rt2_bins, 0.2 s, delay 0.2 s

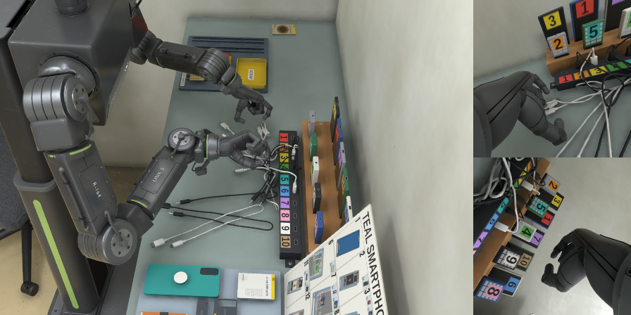R 466 -50 156, 85 -51 -14, 53 83 17, 5, tips 15 27 91, 15 52 92, 5 36 62, -9 34 55, -18 33 50. L 419 192 62, 12 -32 -94, -93 -36 0, 33, tips 13 -8 92, 13 -70 93, 6 -37 62, -8 -34 56, -18 -33 50. Base. Camera 492 -991 1109, -7 70 -71, 99 11 0

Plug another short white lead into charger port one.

0 128 128 128 128 128 128 240 128 128 128 128 128 128 128 128 128 128 128 128 128 128 128 127 127 118 123 140 128 149 128 128 128 128 128 128 128 128 128 128 128 128 128 128 128 128 128 128
